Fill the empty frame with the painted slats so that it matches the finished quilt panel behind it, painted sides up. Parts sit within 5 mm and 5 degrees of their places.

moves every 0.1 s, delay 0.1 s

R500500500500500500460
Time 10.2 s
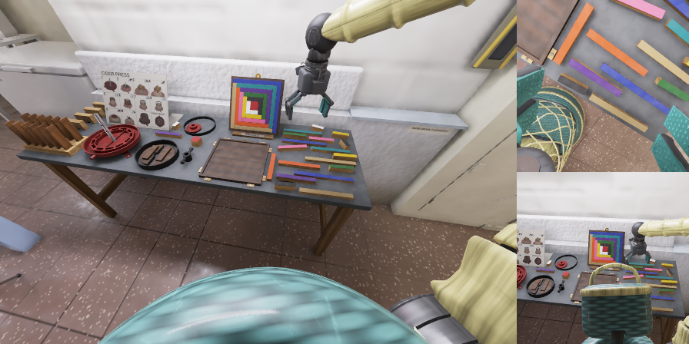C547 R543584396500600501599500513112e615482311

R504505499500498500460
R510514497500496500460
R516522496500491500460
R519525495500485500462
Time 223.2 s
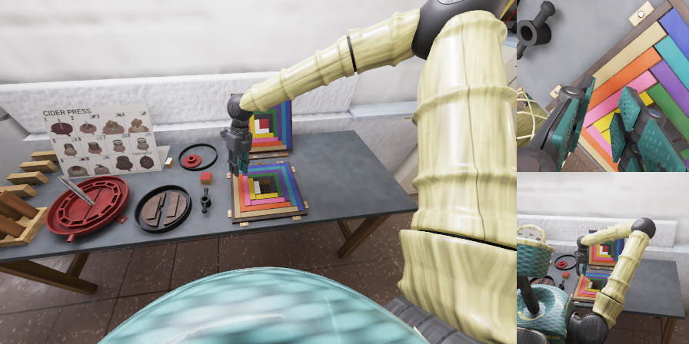C547 R480628375494596474573522565028e580516355

R477499508499481496500e465511512
R477501508499482495500e463509510
R477500508499482495500
R477501508500481495500
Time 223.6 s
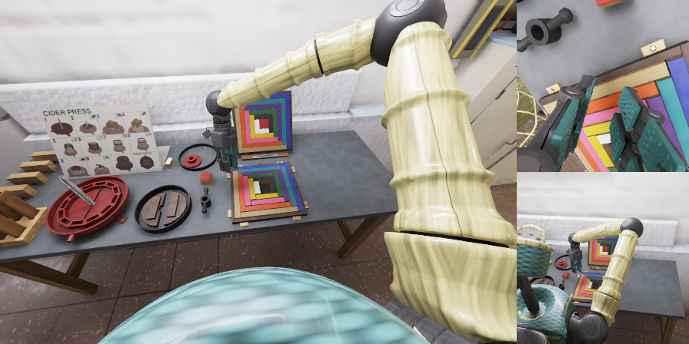C547 R470628379509596472553519583028e564521360

R477500508500481496500
R477500508500481496500
R477500508501481495500e462507502
R477500508502481495500e463507500
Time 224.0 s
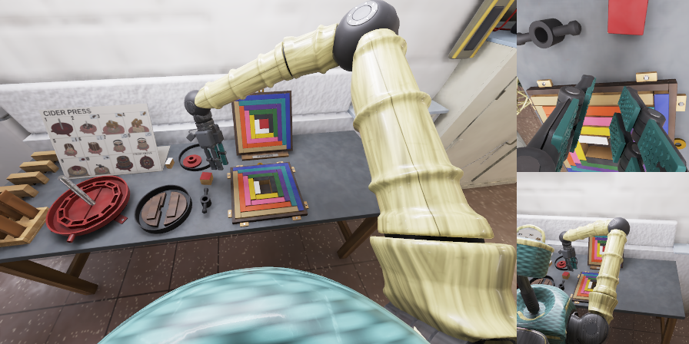C547 R459628383523594476528517594028e547524361

R477500508502481495500e464506498
R478500508502482495500
R477500509502482496500
R477500509502481496500
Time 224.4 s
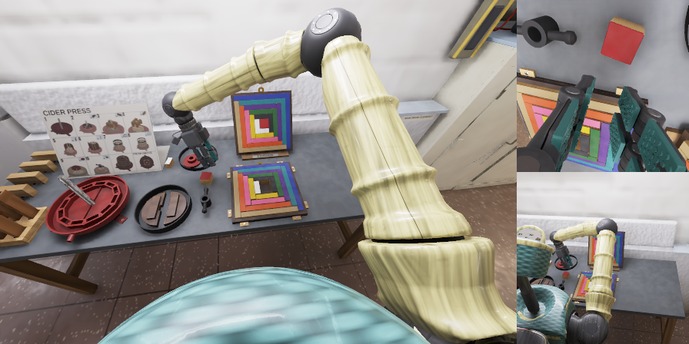C547 R450627387535593487502513599028e532526360

R477500509503481496500
R477500509503481496500e470504494
R477499509503481496500e472504494
R477500509504481496500e473503493
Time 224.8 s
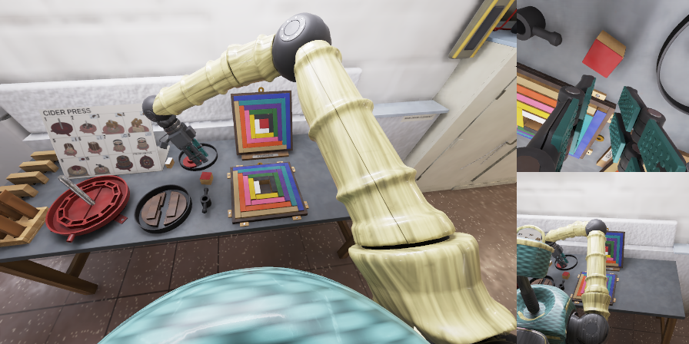C547 R439628391543590501474511596028e518528357

R477500508504481497500e475502492
R476500508504481497500e477501491
R477500509504481497500e478500491
R476500509505481498500e480499491
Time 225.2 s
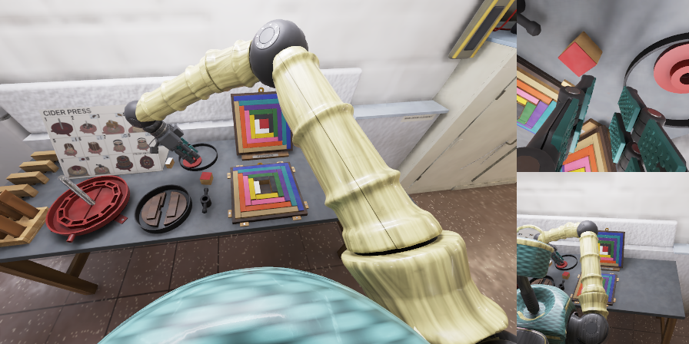C547 R429628394545587518449509585028e507529354

R476499509505481498500e483499492
R476499509505481498500e485499492
R476500509505481499500e486499493
R476501509505480499500e489498493
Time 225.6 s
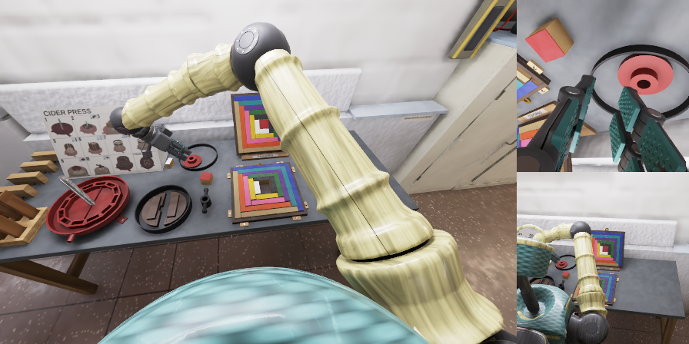C547 R419628399540584537427506568028e500529350

R476500509505480499500e490499494
R477501508505481500500e492500496
R476502509505481500500e493499496
R476503509505481500500e494500497
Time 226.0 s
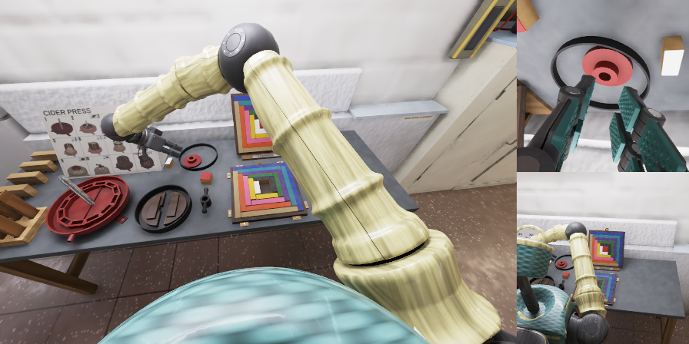C547 R408628403529580552410504544028e496529348

R477504508505481501500e496500498
R478507508505481501500e499502500
R480510507505482502500e500503501
R487514504504486502500e502505503
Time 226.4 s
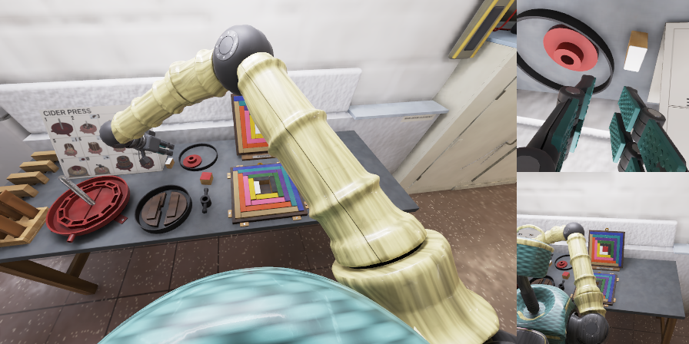C547 R398630406512576564402501517028e494530347

R494515501502491501500e506511508
R499510501501495501500e507510508
hold
hold
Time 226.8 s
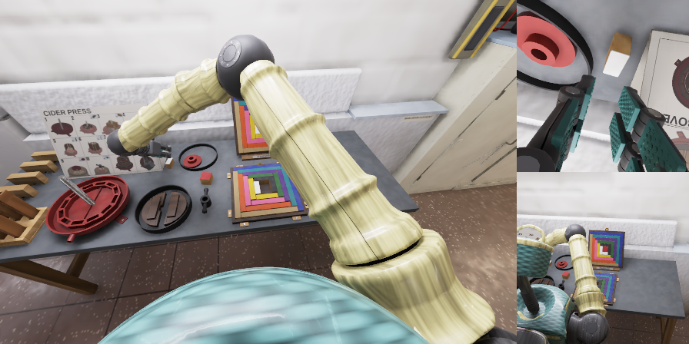C547 R395635407504574567400500505028e496533350

hold
hold
hold
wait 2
R499503503500501500500
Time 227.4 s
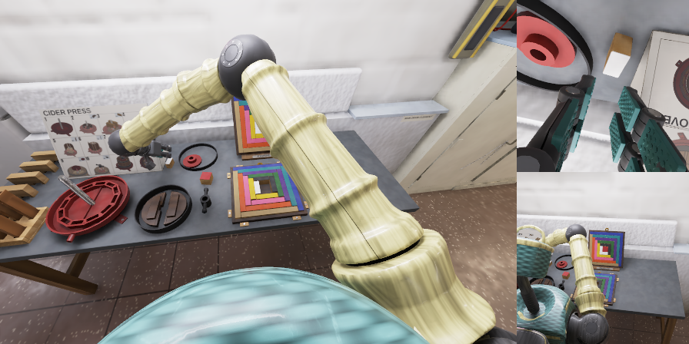C547 R395635407503574567400500505028e496533350

R498507504
R498515503
R499520501e500521508
R500521500e506528513
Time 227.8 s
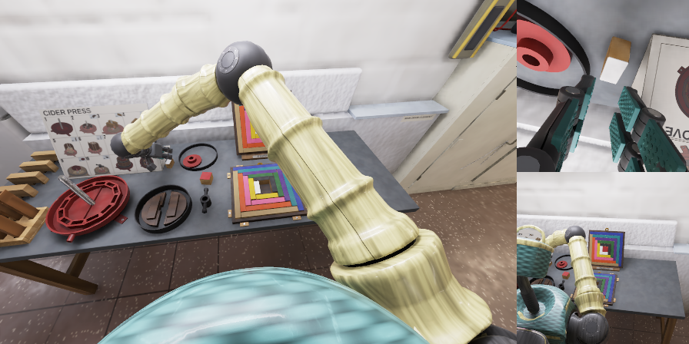C547 R395641409504574567400500506028e495539351

R501518500e504521509
R500509500500500500500
R498502499
hold
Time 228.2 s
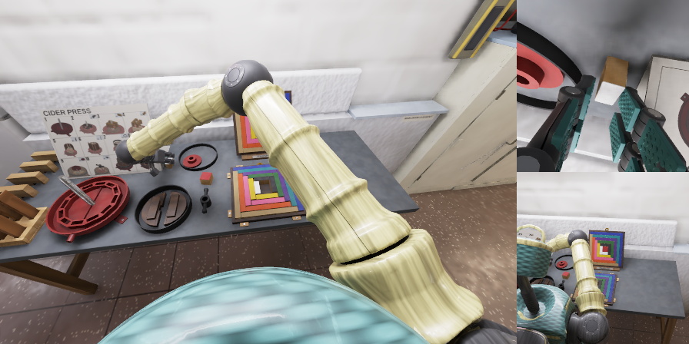C547 R395646409504574567400500506028e495544353

R500500500
R500500500500500500488
hold
hold
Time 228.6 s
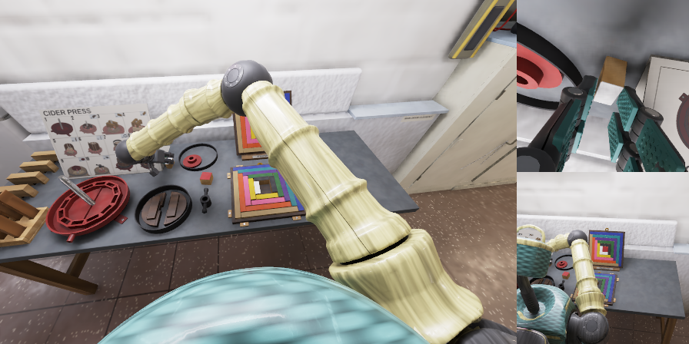C547 R394646409504574567400500506021e495544353

hold
R501497500
R502486499500502500493
R506474498500505500500e505485498
R519468493500510500500e511478499
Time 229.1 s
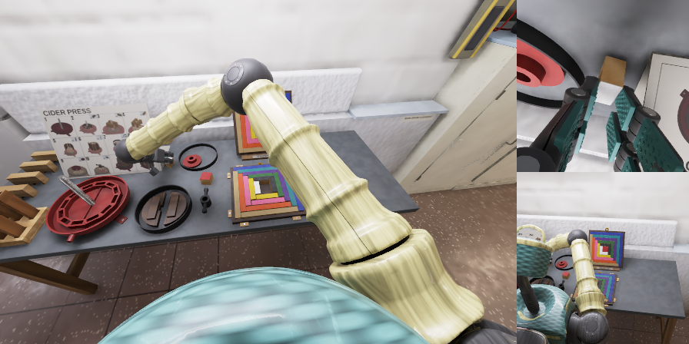C547 R395642408505574567400500508020e496541353

R534469488500515500500e516473499
R544476485500518499500e519475500
R549486483499518499500e521478501
R551494482499518499500e522481502
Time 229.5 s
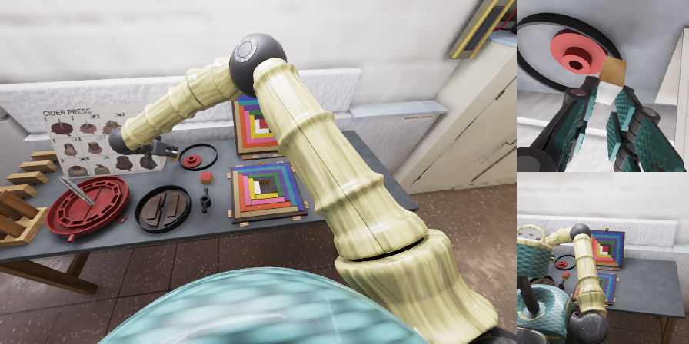C547 R410630403519574565405499530020e505529353

R552498482500518499500e523486504
R553500482500518499500e523488504
R553501482499519499500e524489504
R552501481499519499500e525491504
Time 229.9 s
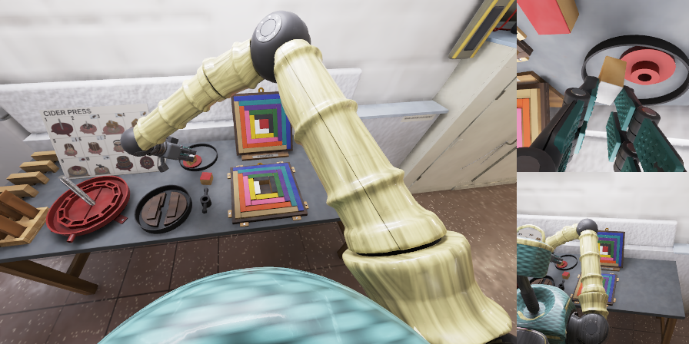C547 R433630395535574557415499553020e516523354

R552500481500518500500e526491504
R552500481500518500500e528491504
R552500482499518499500e528493504
R552501482499518499500e529493503
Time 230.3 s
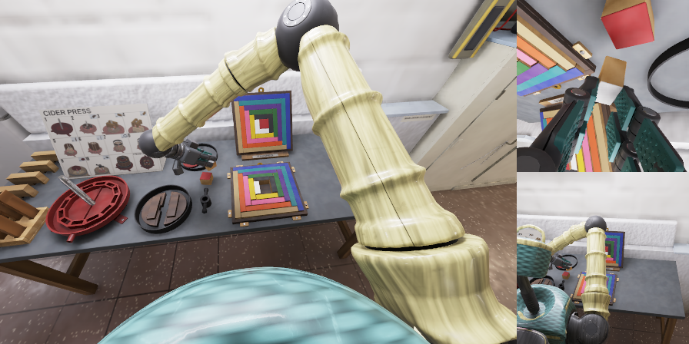C547 R455629387548574546432498573020e528519356

R553501481500518499500e531493503
R553500481500519499500e533494503
R552501481499519500500e535495502
R552502481499518500500e537495501
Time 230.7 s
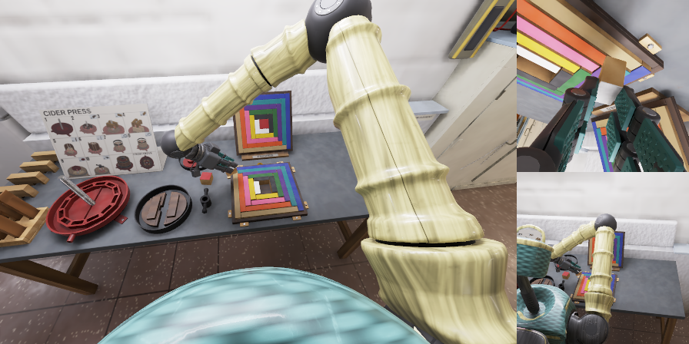C547 R478630379559574532454498589020e543516357

R552501481500518499500e537496500
R551502481500518499500e538497500
R548506482499517500500e536500500
R535510487499512500500e526503501
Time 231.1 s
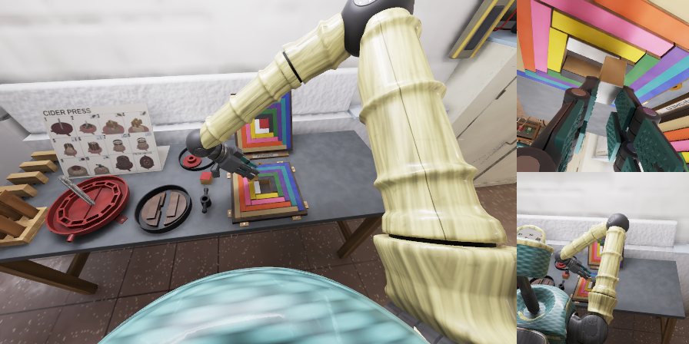C547 R500630371565574516478498598020e559514357

R520512493500507499500e513507503
R509509496500504499500e504506503
hold
hold
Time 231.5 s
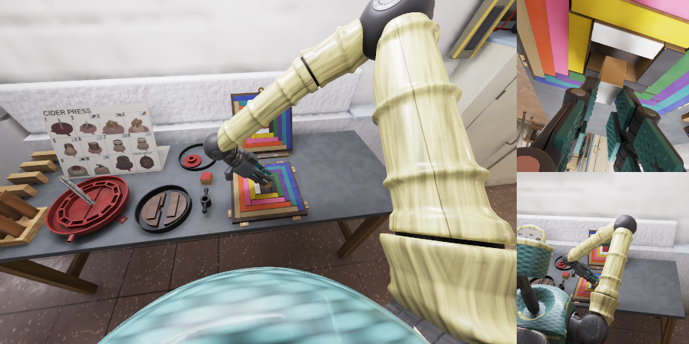C547 R508634367566574509488499599020e563516357

hold
hold
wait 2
R499500499
hold
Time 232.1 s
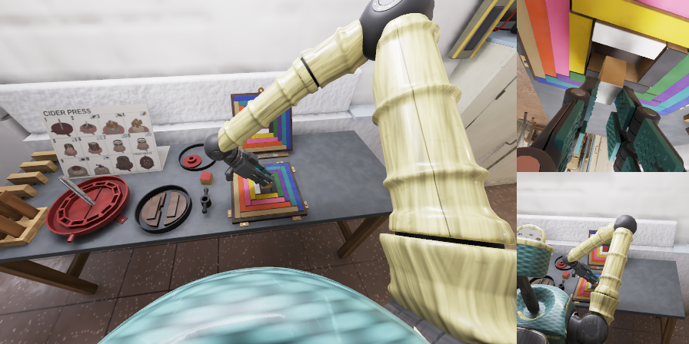C547 R508634368566574509488499599020e563516358

hold
hold
R500505500499500501500
R500511499
R501515499
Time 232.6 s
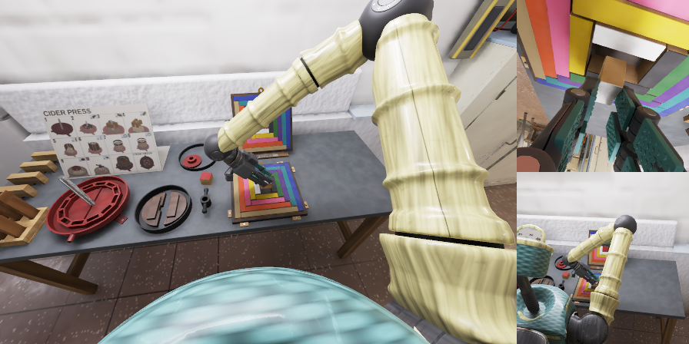C547 R508636367566575508488500599020e562518358

R500516500
R499516500e497513506
R500514499
R500509500
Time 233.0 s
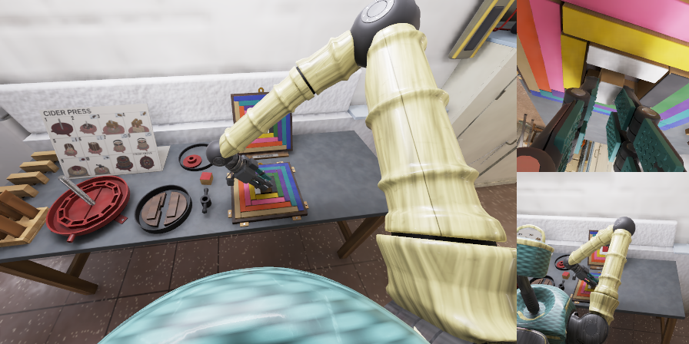C547 R508643367566575508488500599020e561522361

R500503500500500500510
R499501499500499500505
hold
R500500500500500501500
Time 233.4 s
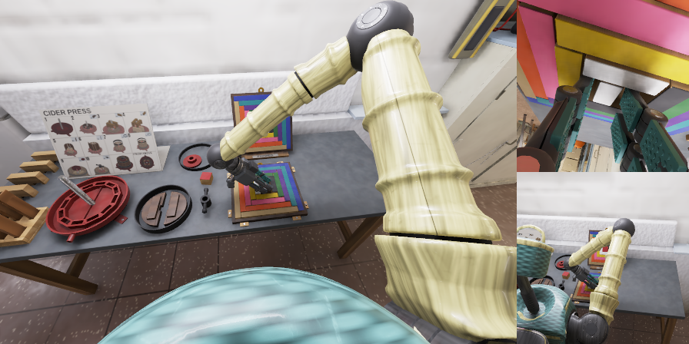C547 R508645367566575509487500599025e560523361

R500499500499501500500
R501496501494505499500
R501494501489510499500
R502496496487512499500e511514505
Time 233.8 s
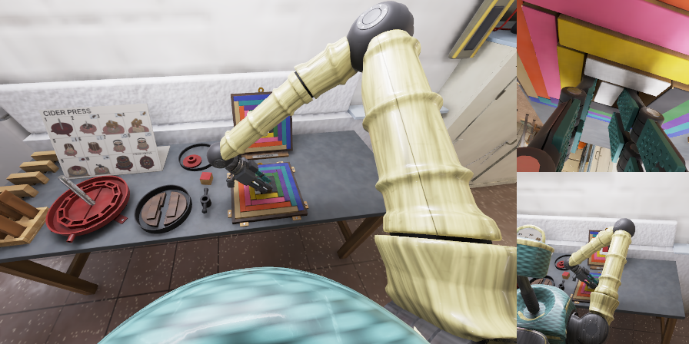C547 R508643367566575501492506600026e562524361

R503500489487512498500e509516506
R502501489492507498500e505510504
R501500493
hold
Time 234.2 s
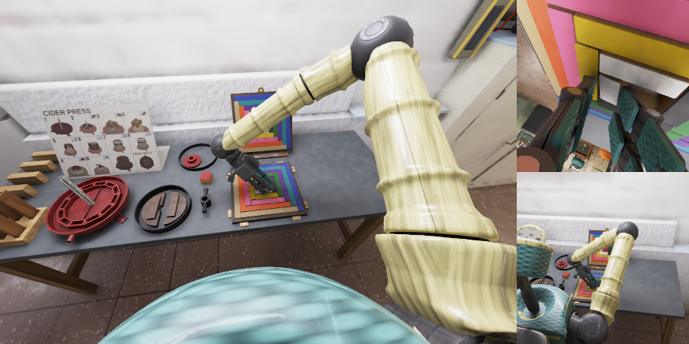C547 R509643364567572481506520598026e565528363

R500500499
hold
hold
R500498500500501500504
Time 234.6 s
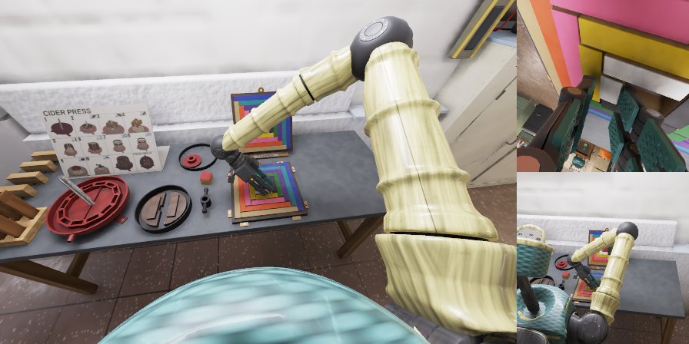C547 R509643364567572481505520598026e565528363

R499495502500501501500
R494488502500500503500
R486482503501500505523
R469483508503502510500e502494497
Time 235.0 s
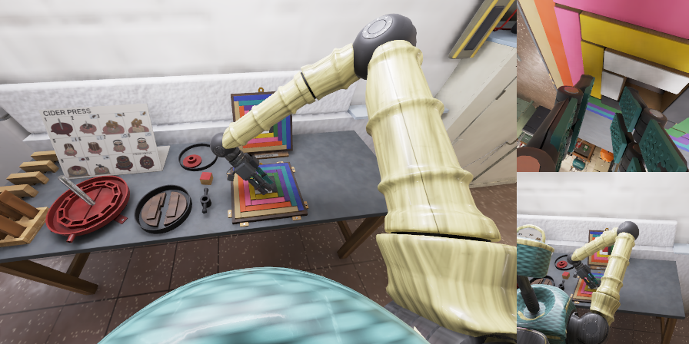C547 R507640364564574481506520598033e566525361

R454488514504503515500e499501500
R447494517504503517500e495504502
R446497517505503518500e493505503
R445499516506503518500e492508504
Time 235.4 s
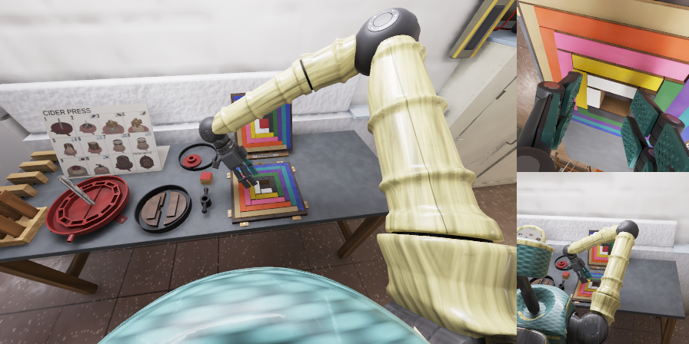C547 R487635370546587484506515599053e563526362

R445500517507503518500e491510505
R445502518507502518500e490511505
R445502518507502518500e489512505
R446504516507503517500e487511504
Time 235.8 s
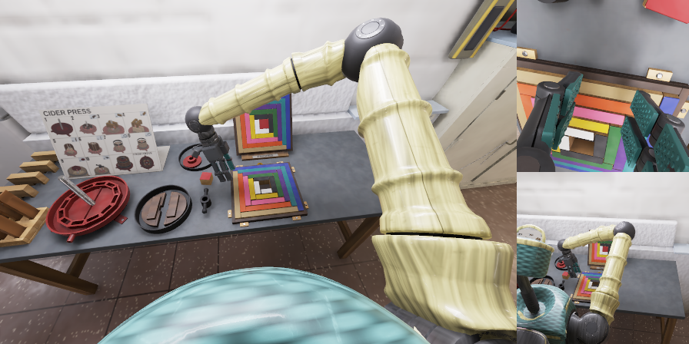C547 R464635378522597491506507600053e558531364

R449506516507503516500e487512504
R463510512506502512500e491512504
R478512507504501508500
R491508503
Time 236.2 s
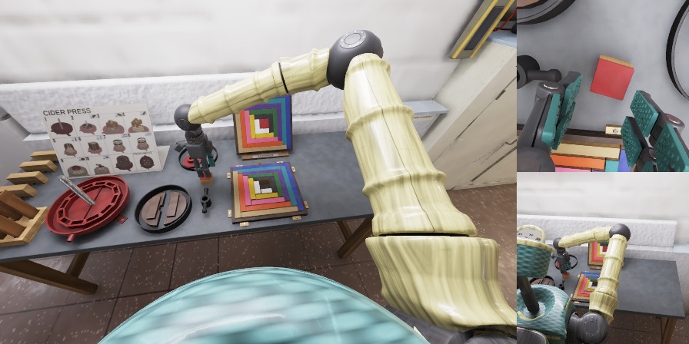C547 R446637383504600499509501600053e554534365

hold
R500501500
hold
hold
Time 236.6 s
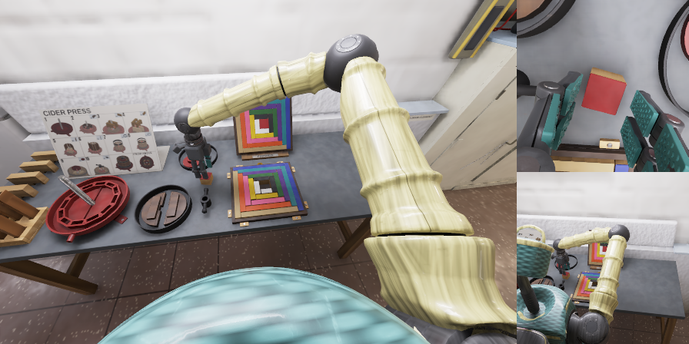C547 R444640384500600501509499600053e553536366

hold
R500508500500500501500
R500515500
R500517500
R500512500
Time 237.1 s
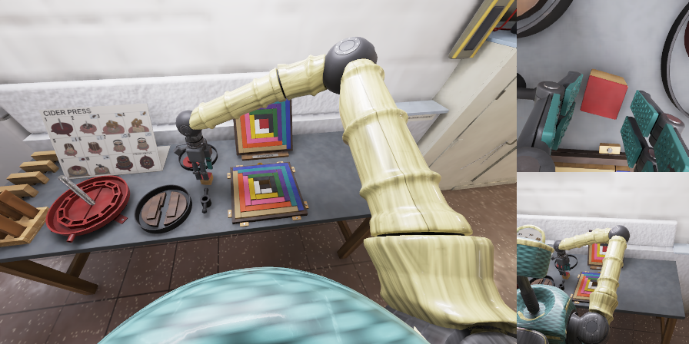C547 R444643384500600501509499600053e552537366

R500506499e500506502
hold
R500501500
R499500500500500500496
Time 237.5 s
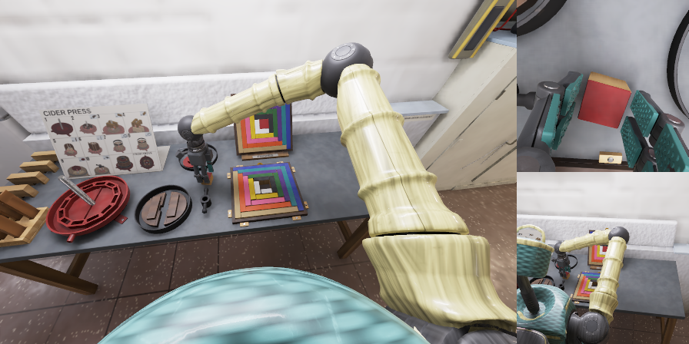C547 R444647384499600501509499600053e552540367

hold
hold
R500500500500500500489
hold
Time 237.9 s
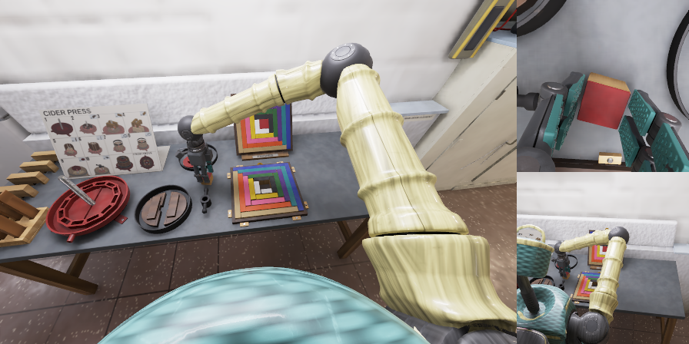C547 R444647384499600501509500600046e552540367

hold
hold
R500498500500500500492
R501488500500499500500
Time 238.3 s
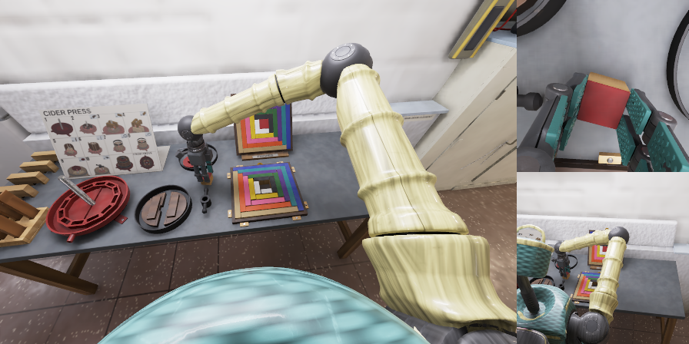C547 R444647384500600500509500600043e552540367

R505477499
R517469496500498500500e522482494
R530468494500496500500e535482493
R540475492500495500500e543485492
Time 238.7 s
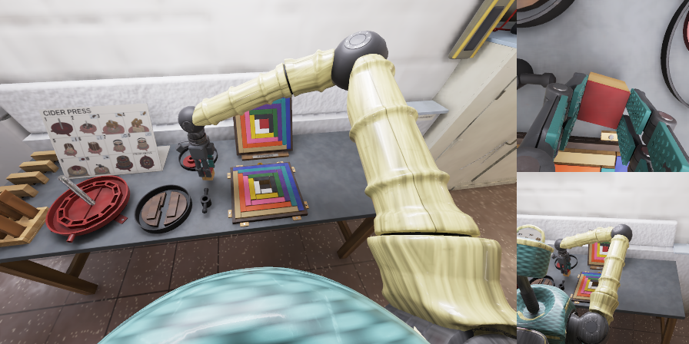C547 R451635383499600501505499600043e561532365

R546484491499496500500e546488491
R549492491499496499500e547493491
R550496491499496499500e546496490
R550500490500496499500e547497488
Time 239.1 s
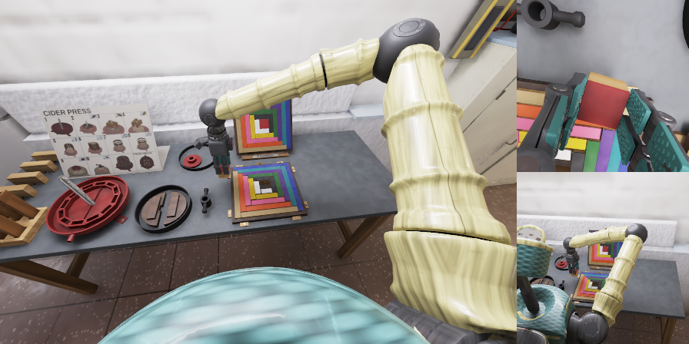C547 R471630379499600501499499600043e582529360

R550500490500495499500e547498486
R550501490499495499500e547501485
R550502490499496499500e547502483
R549504491500496499500e547502481
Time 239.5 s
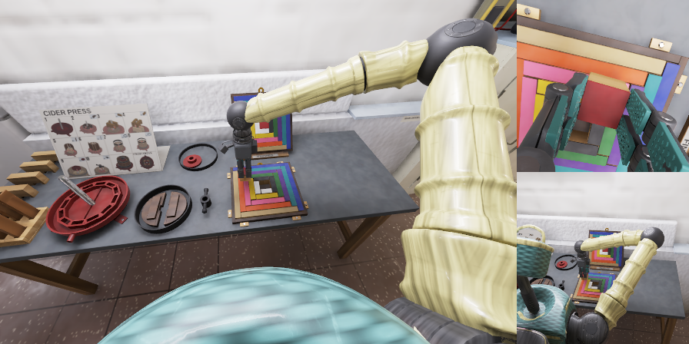C547 R493631375499600501492499600043e603529353

R545505491500496500500e542504481
R531509494500497499500e528508489
R517511497e514508496
R506508499499499499500e504503499
